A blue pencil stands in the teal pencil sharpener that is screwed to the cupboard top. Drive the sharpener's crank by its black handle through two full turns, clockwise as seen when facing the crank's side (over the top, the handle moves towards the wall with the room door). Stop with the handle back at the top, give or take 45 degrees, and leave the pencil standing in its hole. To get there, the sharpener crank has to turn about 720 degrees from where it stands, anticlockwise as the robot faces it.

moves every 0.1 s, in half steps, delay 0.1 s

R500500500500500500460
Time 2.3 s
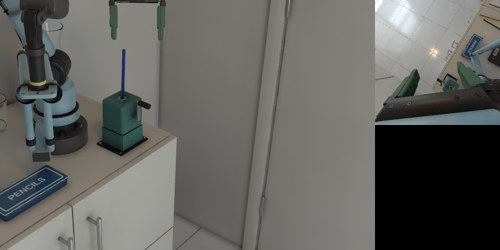C530 R476638579504588453400500492094

R500508502505512495460
R503520506514532487460
R506540509526558477500
R509556513535580471464
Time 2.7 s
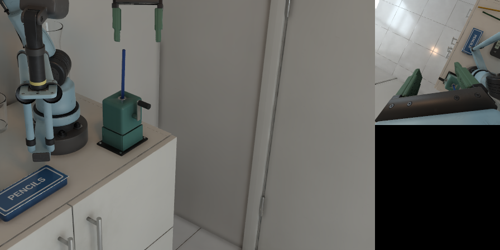C530 R476641580503590457400505505074

R511568514541598472500
R512570518543604478500
R510572520544608485500
R508570521545608491500
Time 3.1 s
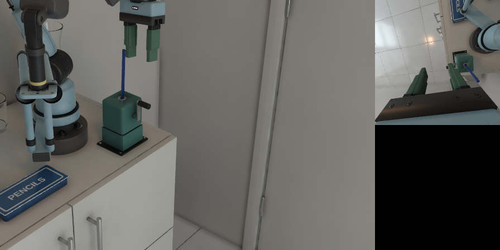C530 R478653583500598482425512565046

R508568521545606501500
R508568521544604508500
R508566523544600516500
R508564523541592523500
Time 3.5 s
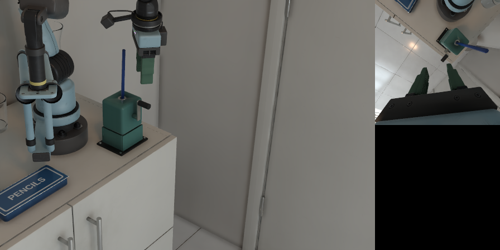C530 R480667587497599513485486598046

R507564523538584529500
R507564523537578532500
R505564524530564529500
R504562522523546522500
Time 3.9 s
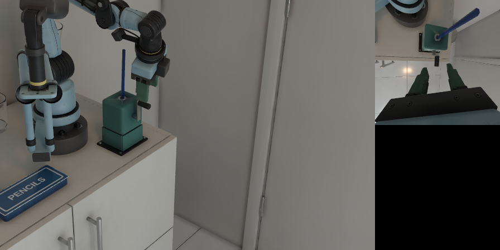C530 R481679591494591541541465584046

R502560520513524514500
R499552516505508505500
R498540513
R500528510500496498500
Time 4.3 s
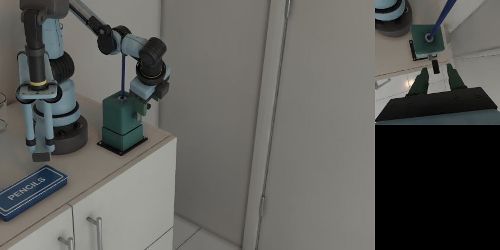C530 R481690595493587549556463574046

R501516506
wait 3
R500500500500500500460
R500500500500500500460
R500500500500500500460
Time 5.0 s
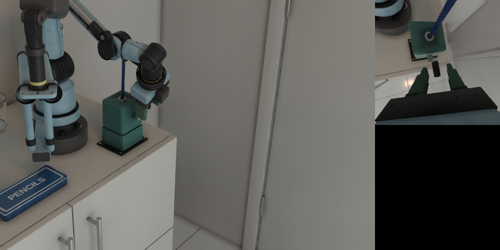C530 R481693596493587549555462575046

hold
R500500500500500500461
hold
hold
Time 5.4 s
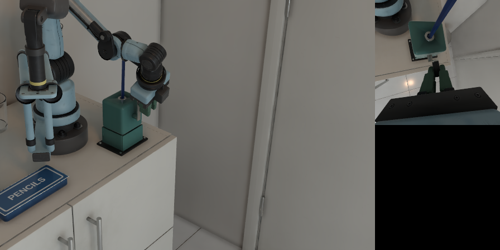C530 R481693596493587549555462575014

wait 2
R505500505
R511502514500502500500
R522510530
R530524541
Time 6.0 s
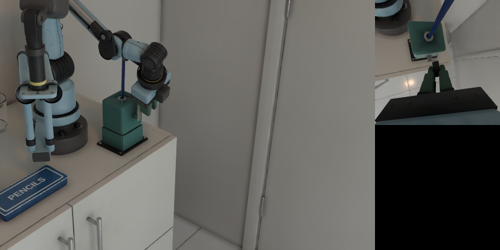C530 R482693597493587548555463575014

R533540545
R528554537
R517566523
R506572509502502498500
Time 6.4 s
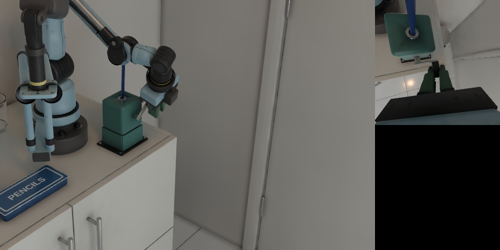C530 R487699604493587548555463575015

R494570491
R483564477
R472552461
R464536452498500500500
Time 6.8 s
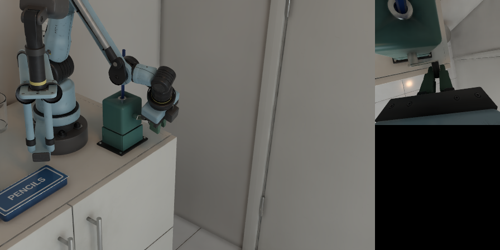C530 R487712604494587549555462574015

R459516445
R458496443
R459476445
R464458452498500500500
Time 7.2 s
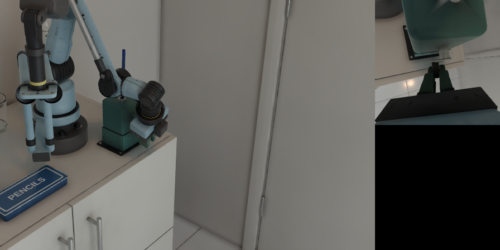C530 R480716594493587548555463575015

R472444463
R481434475
R492428489
R503428504
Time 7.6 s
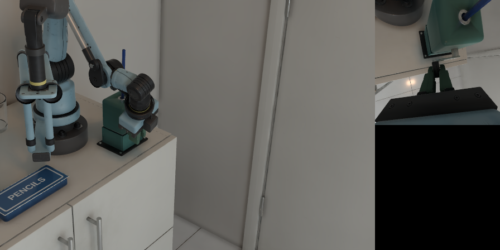C530 R475707587494588548555463575015

R514434520
R525444532502500500500
R533460547504500499500
R539478554
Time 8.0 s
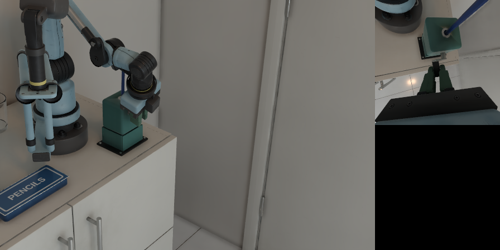C530 R477695590493588547555465575015

R542500557
R542520557504500497500
R538540550
R530554541
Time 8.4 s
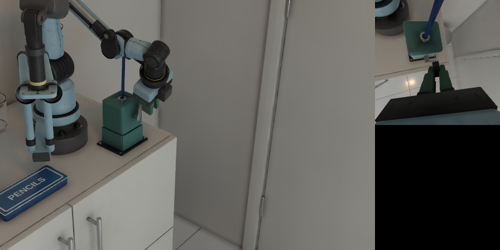C530 R484694599492588548555464575015

R519566527504502497500
R511570512
R497570496
R486566482
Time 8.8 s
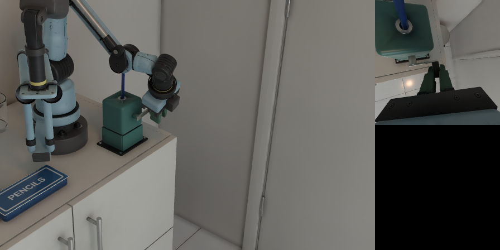C530 R488705605494587549555462574015

R475556466498500500500
R467542455
R461522446
R458502443498500500500
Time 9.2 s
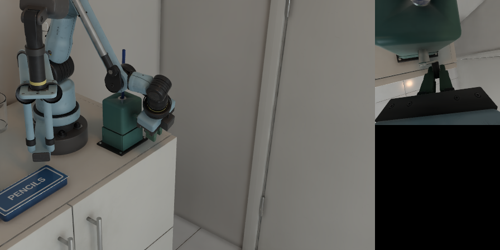C530 R484715600494587549555462574015

R459480445
R464464450
R470448459498500502500
R478436470
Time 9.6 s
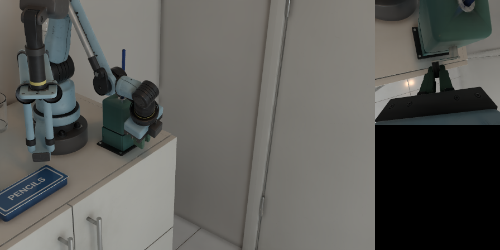C530 R477713591494587548555463575015

R489428486
R500428500
R511432516
R522442528
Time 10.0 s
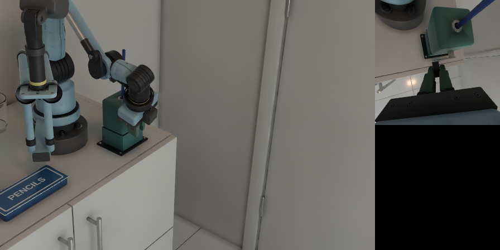C530 R475701587493588547555464575015

R528456539504500497500
R530472541
R525488536
R519496525
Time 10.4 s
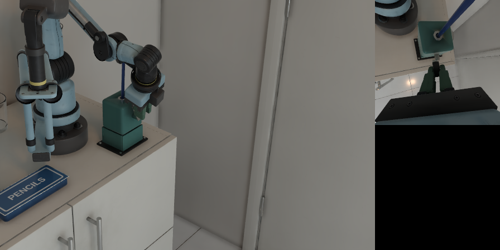C530 R479693593493588547555464575015

hold
hold
hold
R500500500500500500500
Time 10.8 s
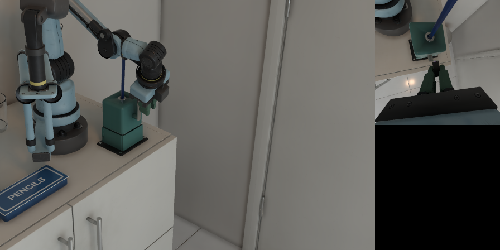C530 R481692596493588548555464575014

hold
hold
hold
R500500500500500500532
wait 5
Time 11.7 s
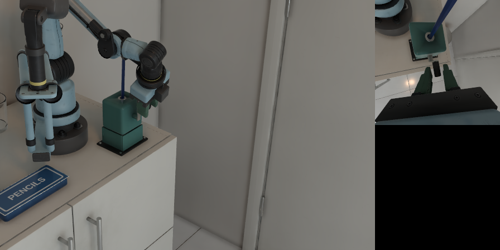C530 R481692596493588548555464575036

R500498500
R503486493502502500500
R506470487
R508442476
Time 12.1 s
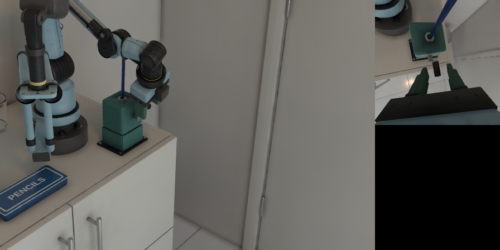C530 R481691596493587548555463575046

R510416469
R512398465
R512396467
R510414476
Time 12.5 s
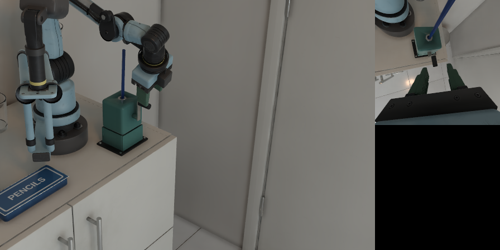C530 R483677590493587549556463574046

R507438484
R505468493
hold
R500498500
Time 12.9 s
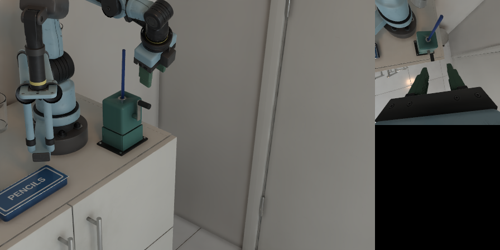C530 R485664587493587548556463574046

R500500500
hold
hold
hold
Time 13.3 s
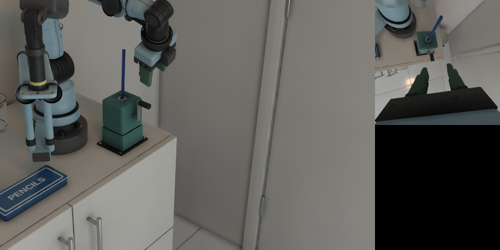C530 R485664587493587549556463574046

hold
hold
hold
hold
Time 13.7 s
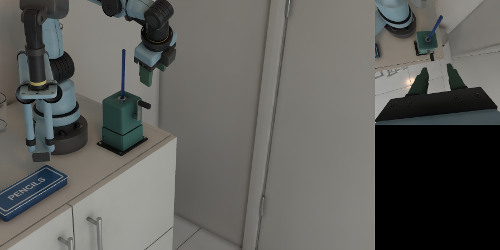C530 R485664587493587549556463574046

done
